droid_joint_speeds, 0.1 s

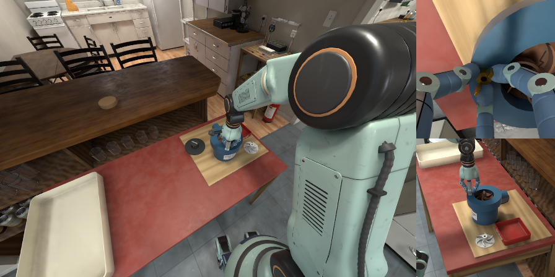R joints -6 19 110 -1 43 32, 439 48 172, 0 0 -100, 91 -42 0, 12, tips 0 -16 147, 11 7 146, -12 6 146. Torso joints 277. Base. Camera 48 200 731, 62 -8 -78, -13 -99 0

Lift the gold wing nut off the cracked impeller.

[0.00, 0.00, 0.00, 0.00, 0.00, 0.00, 0.93, 0.000, -0.030, 0.010, 0.015, 0.020, 0.005, -0.020, 0.025, 0.010, 0.000, 0.000, 0.000, 0.00]
